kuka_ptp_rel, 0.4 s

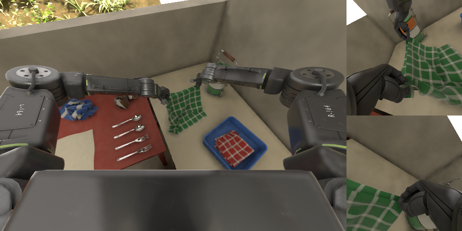R joints 83 35 -107 85 47 -51 72, 626 -153 942, 1 -1 -100, 100 1 1, 0, tips 14 39 101, 20 45 104, 5 46 104, -9 36 47, -18 35 43. L joints 84 33 -111 103 44 -43 62, 523 47 932, -1 0 -100, -85 52 1, 0, tips 13 -36 102, 19 -48 104, 5 -48 104, -8 -36 47, -18 -35 43. Torso joints 807. Base. Head 0 60. Camera 122 0 1460, 50 0 -87, 0 -100 0

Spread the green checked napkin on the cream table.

R: PTP_REL {A1 -2.30, A2 -4.47, A3 0.02, A4 -9.76, A5 2.19, A6 4.25, A7 -3.76}
L: PTP_REL {A1 -0.97, A2 -3.10, A3 -1.89, A4 -7.82, A5 1.94, A6 4.99, A7 -2.44}
SET_torso({t1 -1.2})
